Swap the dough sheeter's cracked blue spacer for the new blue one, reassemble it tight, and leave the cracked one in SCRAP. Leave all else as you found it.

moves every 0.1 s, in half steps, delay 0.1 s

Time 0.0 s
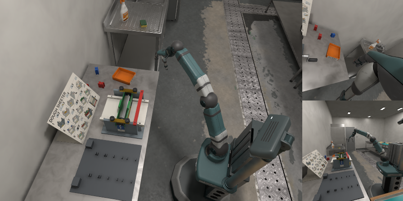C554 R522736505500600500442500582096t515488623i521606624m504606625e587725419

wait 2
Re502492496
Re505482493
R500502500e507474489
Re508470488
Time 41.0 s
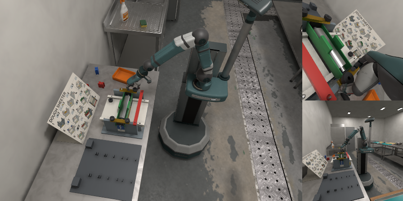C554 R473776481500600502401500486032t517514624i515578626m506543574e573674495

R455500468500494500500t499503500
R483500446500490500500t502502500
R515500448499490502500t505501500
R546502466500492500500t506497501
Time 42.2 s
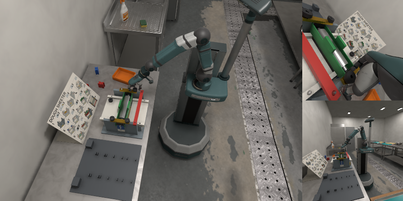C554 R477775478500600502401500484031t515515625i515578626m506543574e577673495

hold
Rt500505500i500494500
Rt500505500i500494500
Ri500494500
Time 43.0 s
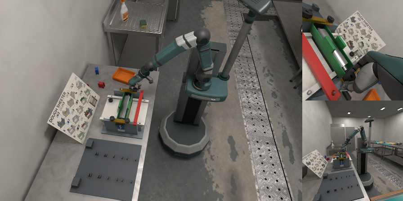C554 R477775478500600502401500484016t516524625i515567626m506543574e577673495

Rt500506498i501491497m500500499
Rt501512497i502485496m500500497
Rt502517496i503482495
Rm500500497
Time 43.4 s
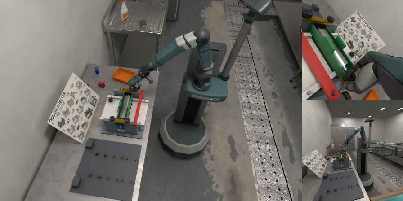C554 R476775478500600502401500484014t515525624i515565626m506543572e577673495

Rm500500497
Rm500500497
Rm500500497
hold
Rm500500497
hold
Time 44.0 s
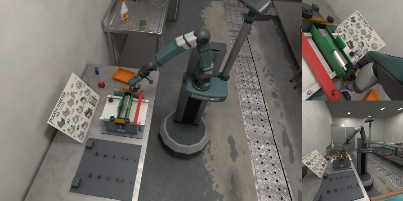C554 R476775478500600502401500484014t515526624i516565626m506544567e577673495

R500496500
R500484500m500501497
R500470500
R496466498
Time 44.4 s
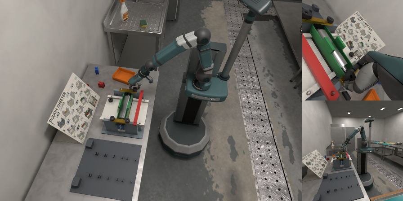C554 R476773478500600502401500484014t515526624i516565626m506544564e578673495

R485472493
R464494483500498500500
R440514473500496500500
R423528462500494500500
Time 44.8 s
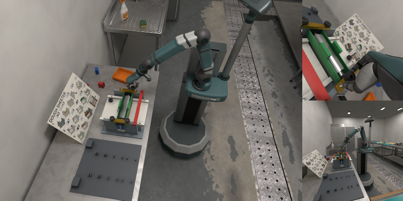C554 R473769477500600502401500483014t515526624i516565626m506545563e577673495

R414534458
R410534457499496502500
R408534456499494502500
R406534455
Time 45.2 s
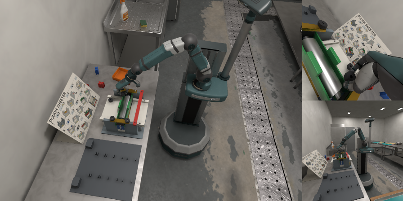C554 R453776468500600502402501480014t515526624i516565626m506545563e559681491

R410536457499496502500
R415536459499496502500t503516496
R426538464
R450540475499498502500
